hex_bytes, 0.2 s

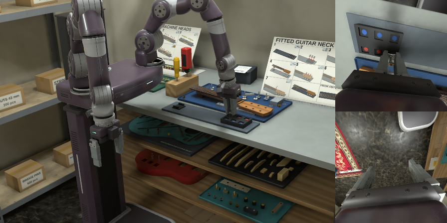R -232 681 1258, 0 100 0, 61 0 79, 94. L 242 720 1691, 12 99 2, -75 8 65, 20. Base. Camera 767, -2 39 92, 100 5 0

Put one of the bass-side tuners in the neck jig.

8008008008008008000007EE7F981178E8607FFD94800800800
